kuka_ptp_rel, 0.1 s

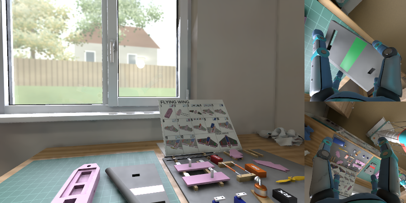R joints 154 84 -123 78 -54 115 108, 372 -444 484, 0 0 -100, 0 100 0, 126, tips 0 -73 123, 72 0 123, 0 72 123, -72 0 123. L joints 75 91 -83 132 -91 79 -116, 320 374 94, -7 11 -99, -99 -13 6, 101, tips 0 59 124, 88 0 115, 0 -56 123, -86 0 116. Torso joints 412. Base. Head 3 2. Camera 167 4 275, 100 5 -3, 5 -100 0

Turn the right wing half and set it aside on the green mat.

R: PTP_REL {A1 0.05, A2 0.07, A3 0.00, A4 0.05, A5 -0.02, A6 0.03, A7 0.01}
L: PTP_REL {A1 -1.73, A2 -0.30, A3 -0.74, A4 0.90, A5 -2.79, A6 -1.40, A7 -0.12}
L: GRIP(86.1)
